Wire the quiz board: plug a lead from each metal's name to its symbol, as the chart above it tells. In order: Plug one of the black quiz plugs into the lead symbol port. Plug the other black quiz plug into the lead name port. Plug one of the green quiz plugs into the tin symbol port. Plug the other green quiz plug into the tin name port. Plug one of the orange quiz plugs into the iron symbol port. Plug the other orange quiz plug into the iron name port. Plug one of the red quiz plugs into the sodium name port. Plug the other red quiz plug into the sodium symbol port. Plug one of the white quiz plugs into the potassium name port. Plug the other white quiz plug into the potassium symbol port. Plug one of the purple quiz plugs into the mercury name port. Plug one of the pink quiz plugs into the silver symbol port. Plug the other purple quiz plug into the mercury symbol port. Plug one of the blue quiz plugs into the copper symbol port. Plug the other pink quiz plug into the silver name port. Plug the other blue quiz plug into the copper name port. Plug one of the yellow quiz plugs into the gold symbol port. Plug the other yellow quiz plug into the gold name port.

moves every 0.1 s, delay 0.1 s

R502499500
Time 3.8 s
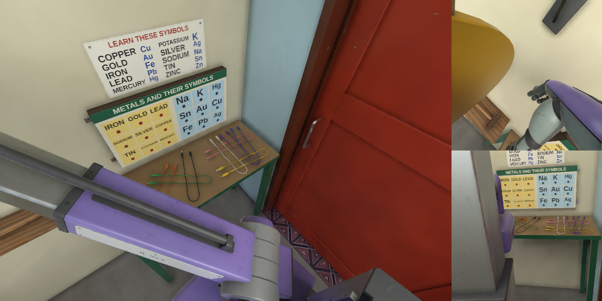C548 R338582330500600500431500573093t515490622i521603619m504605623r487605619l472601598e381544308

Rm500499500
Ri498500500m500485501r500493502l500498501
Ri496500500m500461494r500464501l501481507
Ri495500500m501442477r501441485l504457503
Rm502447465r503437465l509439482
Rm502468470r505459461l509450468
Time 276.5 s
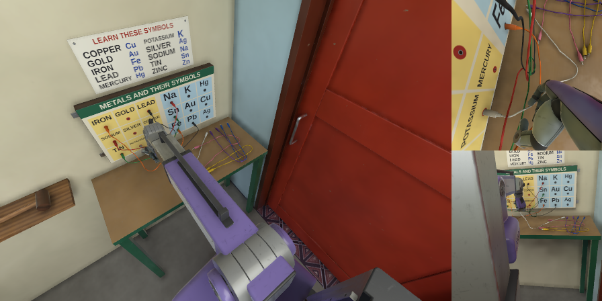C548 R407688408423564510564573525013t517525604i517570605m506536587r491531578l481532571e444634370

R556503491509503488500
R557504501509504487500
R556505509509505487500
R554506517509505487500
R553506522508505486500
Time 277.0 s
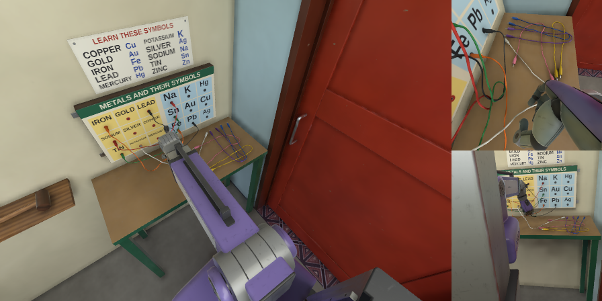C548 R434691406438575523577555531013t518525604i517570605m506536587r491531578l481532571e458636361

R551507526508506486500
R550507530508506486500
R547508533508505486500
R544508537507505486500
R540509540507504486500
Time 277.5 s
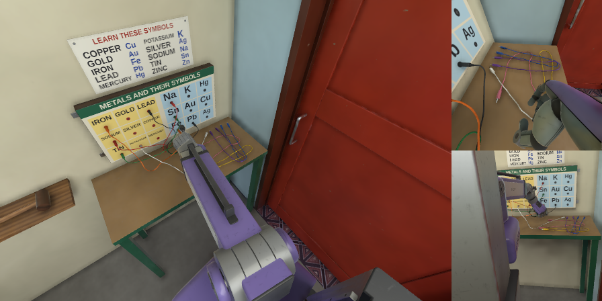C548 R458695420457583537590533530013t518525604i517570605m506536587r491531578l481532571e466642369

R537510544507503485500
R531512548508501484500
R523513551507500484500
R510513548506499487500
R501512543504500491500
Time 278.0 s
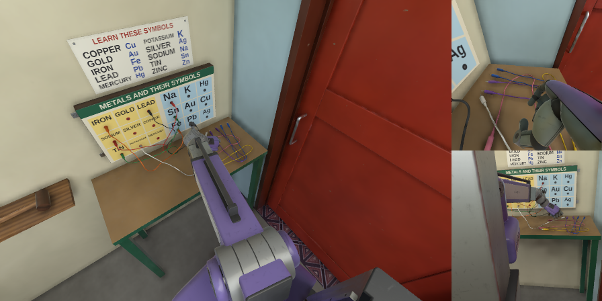C548 R474700441478586546595508530013t518525604i517570605m506536587r491531578l481532571e467652386

R494511532502500496500
R492508523
R494504512
hold
hold
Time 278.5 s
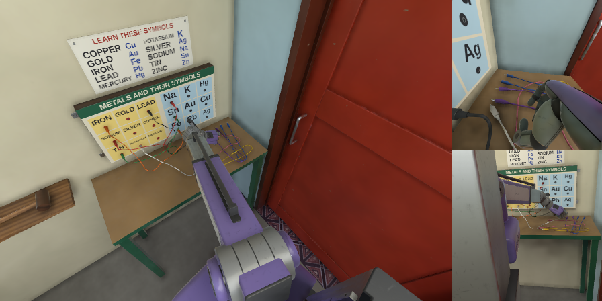C548 R472704454483586548595502530013t518525604i517570605m506536587r491531578l481532571e463656395

hold
R498503509500499501500t500501500i500499500
R496507519500499502500
R494510525
R494510525500500502500
R493509524499500503500
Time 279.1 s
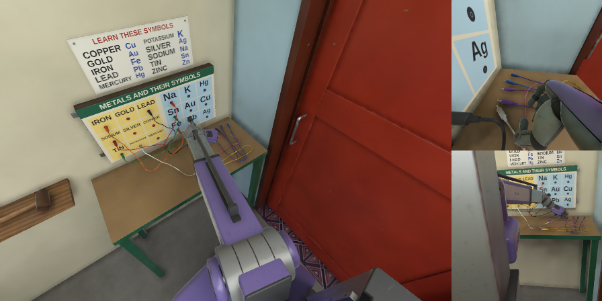C548 R470707461481586548595504531012t518526604i517569605m506536587r491531578l481532571e462659403

R493510524
R492511521
R491513517
R492513511
R495513506
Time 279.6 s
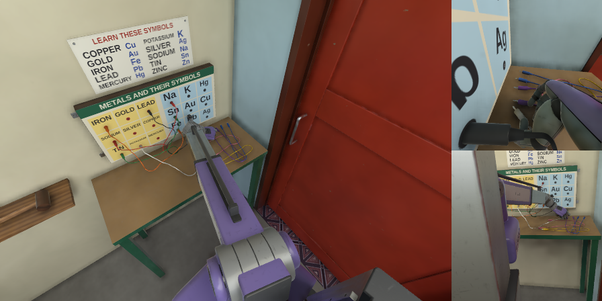C548 R466713471479586547595506531012t518526604i517569605m506536587r491531578l481532571e459664413

R498511502
R499508501
R500508500500500501500t500503500i500498501
Rt500505499i500497501
Rt500505500i500497502
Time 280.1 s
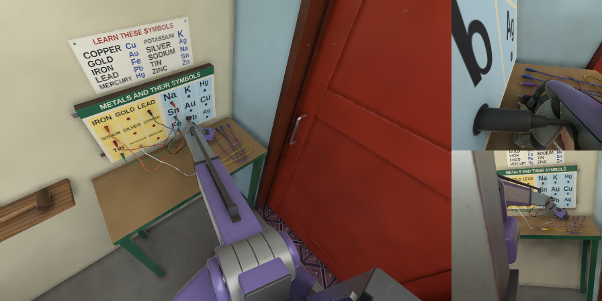C548 R470714473479585547594505533008t518527604i519564603m506536587r491531578l482532571e463664414

Rt500504500i500497501
Rt500503500i500497501
Rt500503500i500496500
R500504501t499503500
Rt499500500i500496500
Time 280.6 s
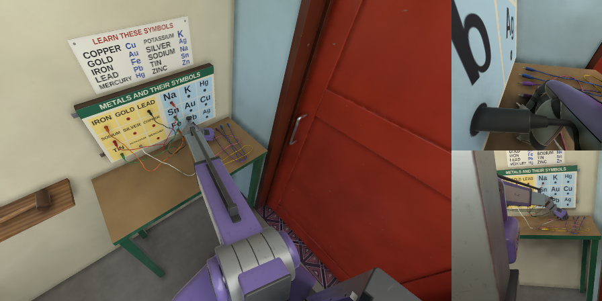C548 R468718476480586547595506531000t518533604i519559603m506536587r491531578l482532570e461668418

Rt500503498i501498499m500500499r500500499
Rt500507497i501495497m500499496r501499496l501500497
Rt501511495i502492495m500498496l501499496
R500504501m500498496r500499496l502499496
Rm500498496r500499496l501499496
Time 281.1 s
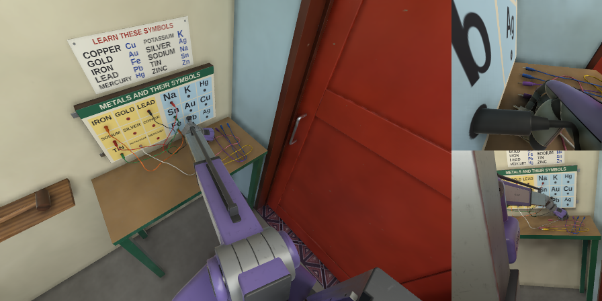C548 R468718476480586547595506531000t518536603i520557603m506535583r492531576l483531567e461668418

Ri501492495m500498496r500499496l501499496
Rt500508496m500499496r500499496l501499496
Rt500508496i500491495m500499496r500499496l501500496
Rm501499496r500499496
Rm501499496r501499496l500500498
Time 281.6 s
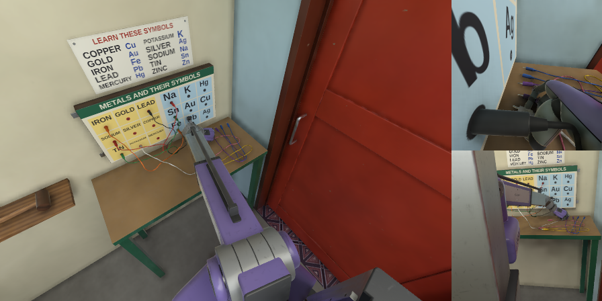C548 R468718476479586547595506532000t518537603i520557603m506533577r491530572l484530561e461668418

Rm500499496r501499496l500500498
hold
R499501500m500500497r500499496l500501498
R499498500
R500495499m500501498r500500496
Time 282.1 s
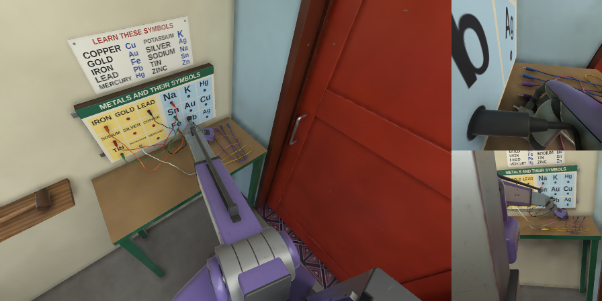C548 R468718476479585547595506532000t518537604i519557603m507532572r492528567l484531557e462668418

R501491498
R505487493t501505497i502493497m500501498
R509486488t501503498i501495498r500501498
R511488485m500500501l500500501
R511490484t500503498l500500502
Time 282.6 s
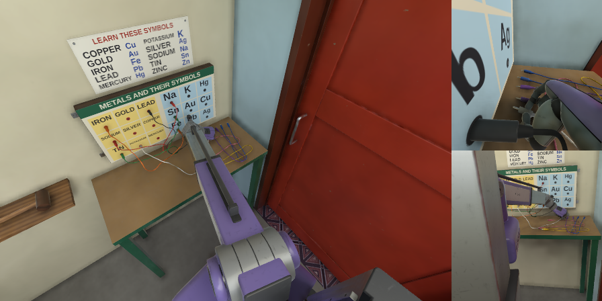C549 R467712469479585547595507531000t518537604i520557604m507533570r492529565l484531556e461662410

R514490481500501501500m500500502
R518488476500502501500
R520485472499502502500
R519483471498502503500
R517481471496503505500
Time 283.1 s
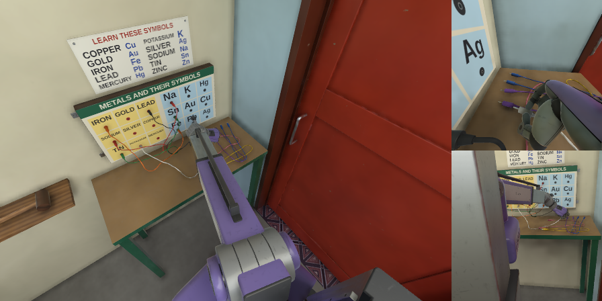C548 R475706458478585547595509529000t517537604i519558604m507533572r492529565l483531557e469655399

R515481473494504507500
R513480475492503509500i501494496m500500501l500500502
R511478477492502510500t501505497i501493495m500500499l500500501
R508477479492502510500i501492495
R506476482493501511500t501507496l501500500
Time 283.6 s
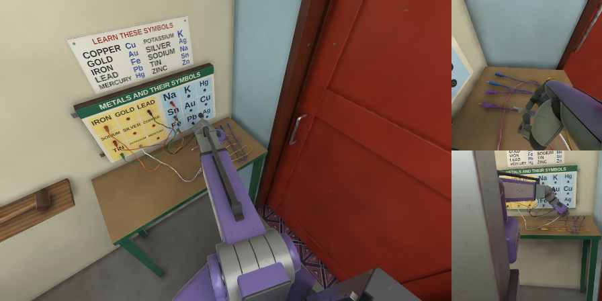C548 R480697446468586540594524523000t517537604i519557604m507533572r492529565l483531558e478643392

R504476485493500511500i502491494m500500499r499500498
R503475487493499512500t501509495
R502474489494499512500m500500499
R500473490495498513500
R498473491495497513500
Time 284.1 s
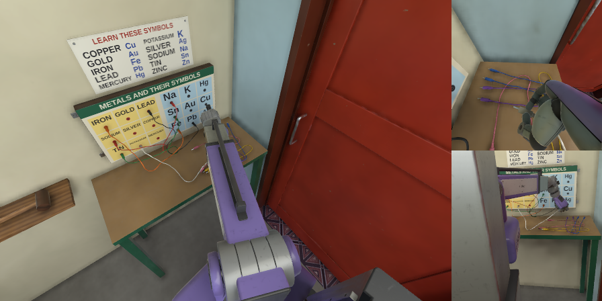C548 R481685439452582531588544520000t517537604i519556603m507533570r492529564l483531557e487630389

R496472493495496513500
R495472495496496513500
R495472497497495513500
R493472499497494513500
R492473501497493514500
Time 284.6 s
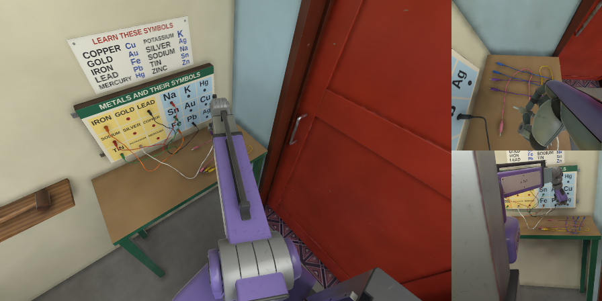C548 R478671436434572523575562521000t517537604i519556603m507533570r492529564l483531557e494618390

R490473503497493514500
R490474505498492513500
R488474508498491513500
R485475511499491513500
R483476516500492510500
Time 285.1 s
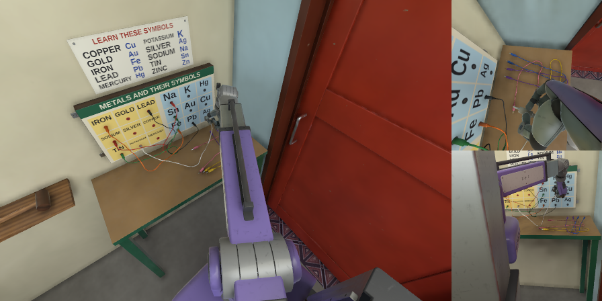C548 R472658438418556510557578527000t517537604i519556603m507533570r492529564l483531557e500611397

R480477520501493507500
R478481523501494504500
R478484525501496502500
R478488527502497501500
R478490528501497500500
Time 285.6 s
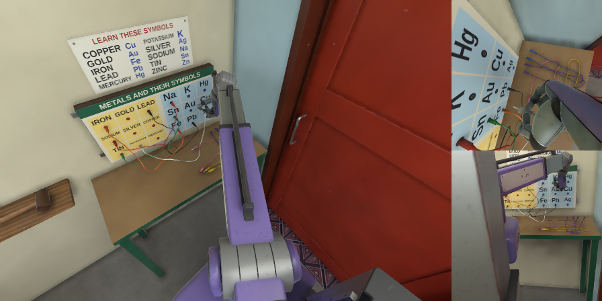C548 R462649448413549502547582533000t517537604i519556603m507533570r492529564l483531557e495605411

R479494525
R483496522500498500500t501506495i501495497r500500498
R487498517t501507495i501494497
R491498513t501504497i501496499
R495499507m500500501r500500499
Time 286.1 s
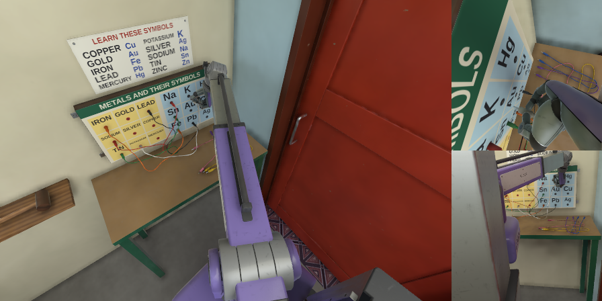C549 R454647459413549499546582535000t517537604i519557603m507533570r492529564l483531557e488603422

Rl501500501
R500499499m500500502r499501500l501500502
hold
hold
hold
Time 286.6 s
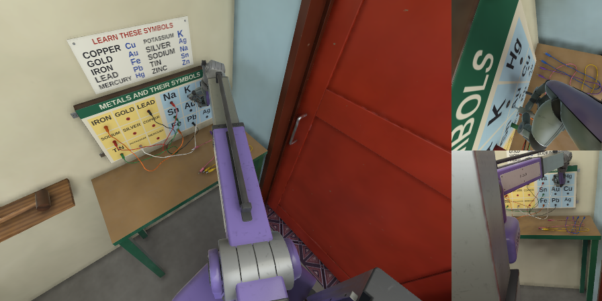C548 R453647461413549500546582535000t518537604i520557604m507533572r492529565l483531558e488603423

hold
hold
hold
R500498502499497500500t500505496i500495497m500500501
R499498505498496499500t500506496i500494496m500500499r500500498
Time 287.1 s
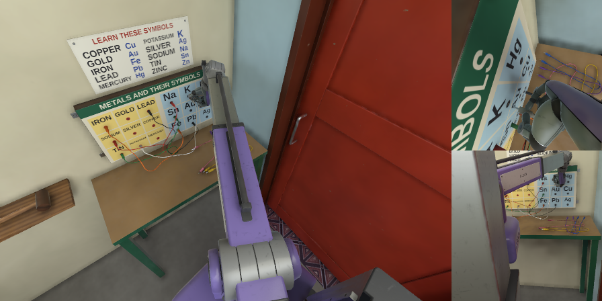C548 R453647461413549499546582535000t518537604i520557604m507533572r492529566l483531558e488603423

R498498506i501493496l501500500
R497499505499498499500m500500498
R497499504t501506495r500500498
R497499503
hold
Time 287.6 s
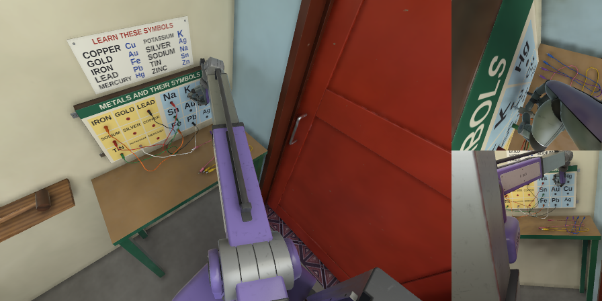C549 R452646463414550495545582536000t517537604i520556604m507533570r492529565l483531557e487602428

hold
hold
R500499501502499501500
R499499502503498502500
R498499502
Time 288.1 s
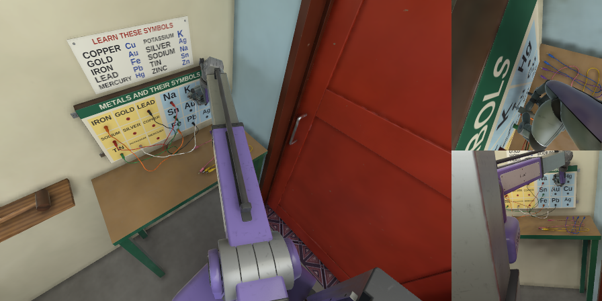C549 R451646464413550495544582537000t518537604i520557604m507533570r492529565l483531557e487603428

R498499502
R498499501t500508495i501492496
Rt501509494i502491495
Rt501510493i502490494
Rt501512492i501488492
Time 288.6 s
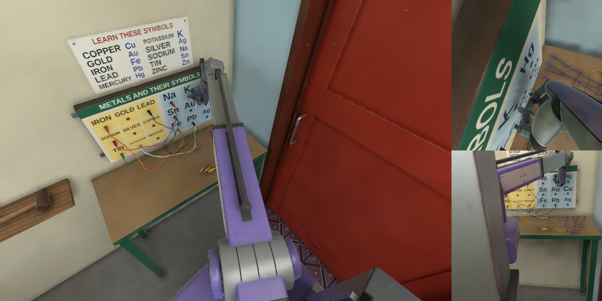C548 R451646464413549495543582538000t517537604i522557604m507533570r492529565l483531557e487603428

Rt502513491i499487491
Rt504519486i501482486
Rt505520485i503481485
R499499500t504516488i503485489m500500499r499500498l500500499
R498499502t504517487
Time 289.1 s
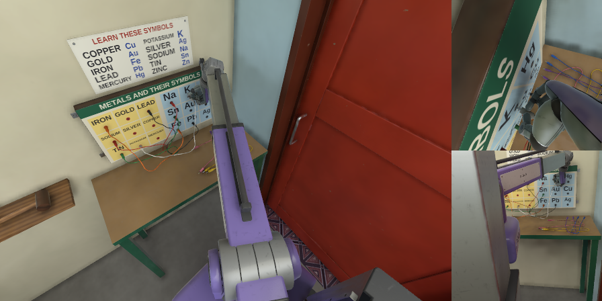C548 R451646464413549494543582538000t516537605i519556604m507533570r492529565l483531557e486603428

R497499503t504519485i504483487
R496499504t504520483i504481485
R496499505r500500499l501500501
R495499505
R494499505t504520484
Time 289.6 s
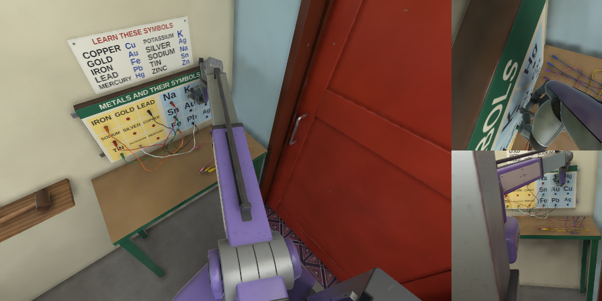C548 R450646466413549494543582538000t517538604i519556604m507532570r492529564l482531556e486603430

R494499506
R494499506
hold
hold
hold
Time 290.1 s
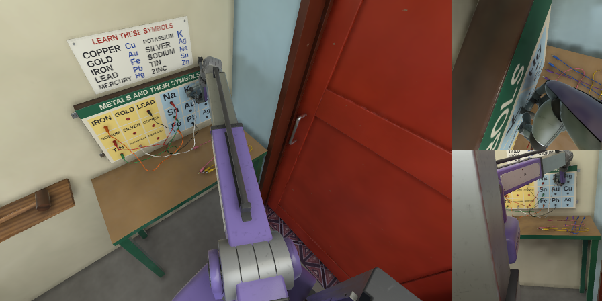C548 R452648471413549494543582538000t517538605i519557604m507532570r492529564l483531556e488605435

hold
hold
R499499500
R501499498t503516488i503485489
R501499497t501506496i501495497
Rt499500500i500501500r499500500l500500499
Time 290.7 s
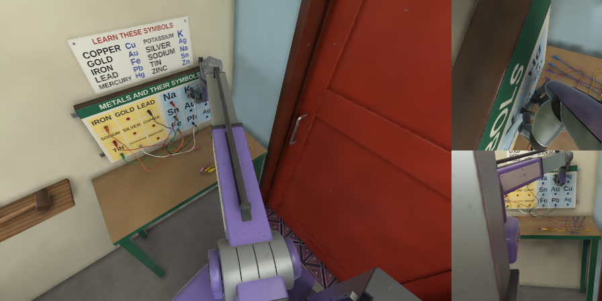C549 R449646467413549494543582538000t517538605i520557604m507532570r492529564l483531556e485603430

Rt500499500r500500499l500500499
Rt499498500i499501500r501500500l500500501
Rt500498500i500501500r501500500l500500501
Rt500496501i499503501
Rt500494500i499508501m500500504r499500503l500500502
Ri498509501m499501510r499501507l501499506
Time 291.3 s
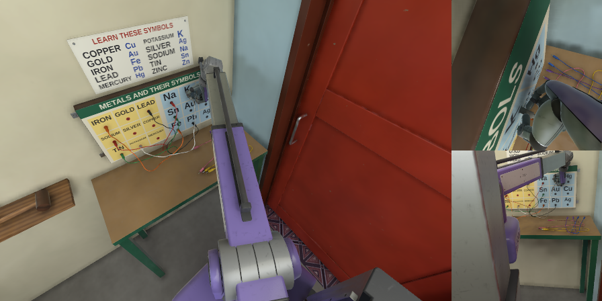C549 R449646466413549494543582538000t517533605i519561605m507532570r493529564l482531557e485603430

Rt501497499i499506501m499502513r499500506l500501510
R502498500t501500499i500501500m499502511r499502510l500500505
R507494501t501498499i500501500m500502507l500502508
R513491500t500498500r500502506
R517493493t500497500m500501503r500501503l500501506
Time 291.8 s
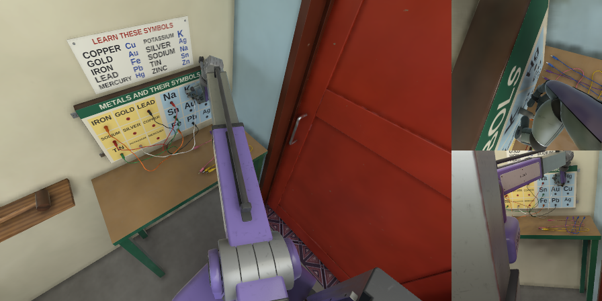C549 R452645467413549494543582538007t518529604i518567605m506535584r491531576l482532568e487601430

R519497482m500501502l500501502
R524502469501500499500m500501502l500501502
R530506461502501497500m500501501
R534512457505502494500l500500501
R534518459507503490500
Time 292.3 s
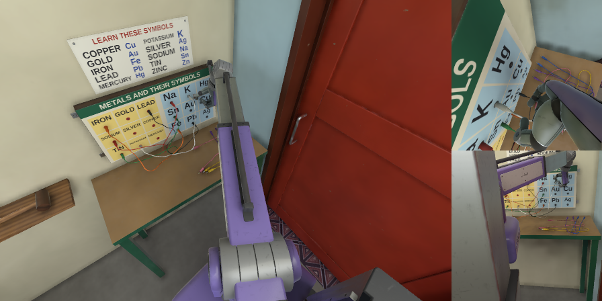C549 R464646453415552497547579540010t518527604i518568605m506536587r491531578l482532570e496603415

R533525463509505487500
R531531469510506485500
R528536475510506483500
R524540481509506482500
R520543487509506482500
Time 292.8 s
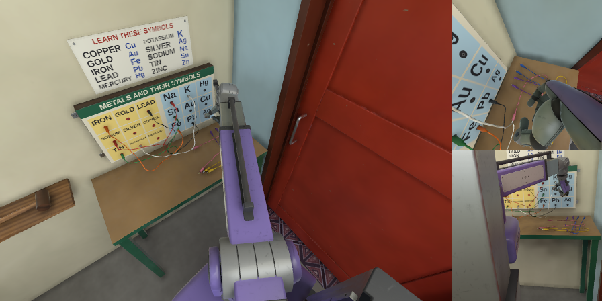C548 R478662439430570513567558546010t518527604i518568605m506536587r491531578l482532570e498614392

R516545493509506482500
R512545498509506482500
R509545503508507481500
R504544508508507481500
R501542512507507481500
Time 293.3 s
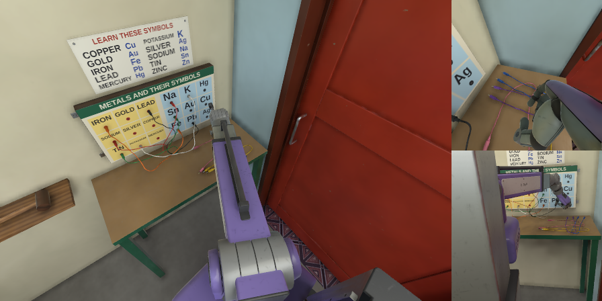C548 R485684439455584530585529544010t518527604i518568605m506536587r491531578l482532570e489633384

R496540517507507481500
R491539522506507482500
R486533526505506486500
R484526527503504491500
R485518523502502495500
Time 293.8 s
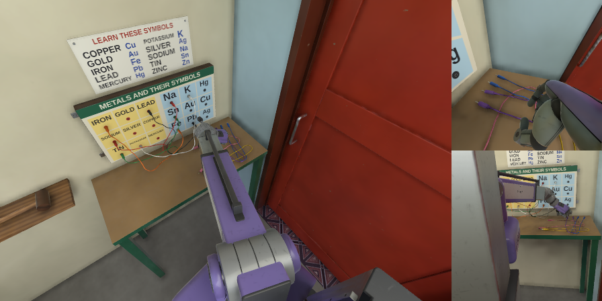C548 R482702450480590540593504537010t518527604i518568605m506536587r491531578l482532570e474651393

R488511517
R493505509
hold
hold
hold
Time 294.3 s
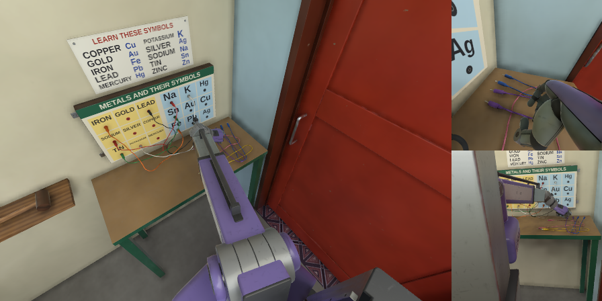C548 R479705455483590541593502537010t518527604i518568605m506536587r491531578l482532570e470655398

R499503510499499501500t500501500i500499500
R498507520499499502500t500503499i500496499m500500499r500499498l501500499
R497510527499498503500t500501500i500499500m500501500r500500499l500500501
R497510527499498503500t500502499i500498499m500501500l501500500
R496510527499498502500t500501500i500501500m500500501l500500501
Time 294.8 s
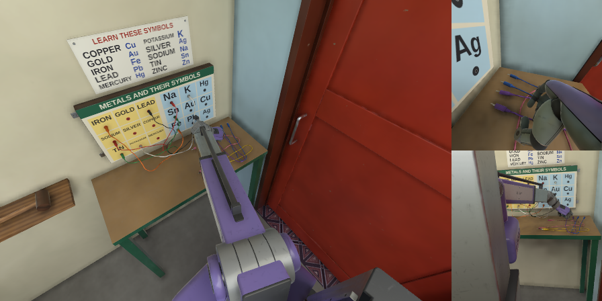C548 R478708463479590539592505539007t518529603i518566605m506536586r491531578l482532570e471657407

R496510526499498502500
R494512522t500500501
R492513518
R492513512
R495512507
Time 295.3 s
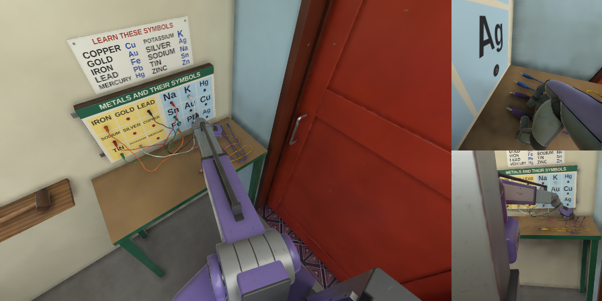C548 R475715474477590537591507540006t518530604i518566605m506536587r491531578l482532570e469662417

R498510502
R499508500
R499507499r500500501
Rt500503500i500498502r500500501
Rt500505500
